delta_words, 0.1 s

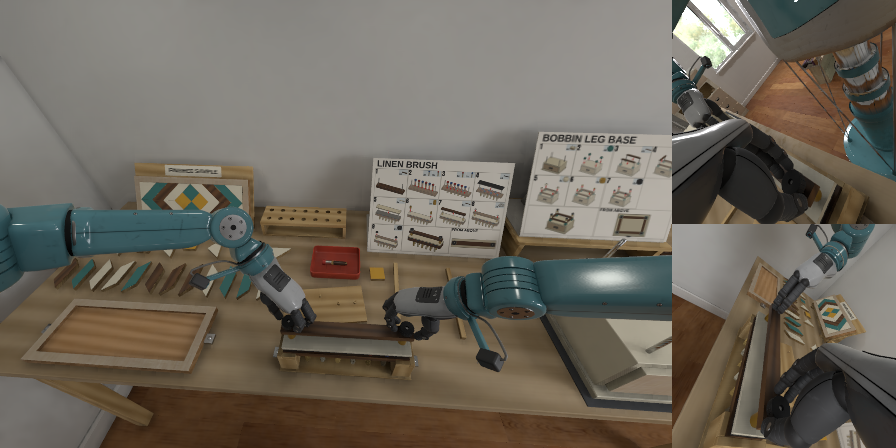R 139 501 244, 0 100 0, -87 0 49, 30, tips 15 24 124, 22 70 125, 4 70 125. L -95 500 263, -1 100 0, -89 -1 46, 31, tips 16 -24 124, 21 -70 126, 4 -70 126. Base. Camera 1424, 0 67 74, 100 0 0

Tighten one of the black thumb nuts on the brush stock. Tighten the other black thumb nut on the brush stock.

R right 1 away 2 ccw 12 close 1t500500500i500500500m500500500 L near 1 ccw 12 close 1t500500500i500500500m500500500
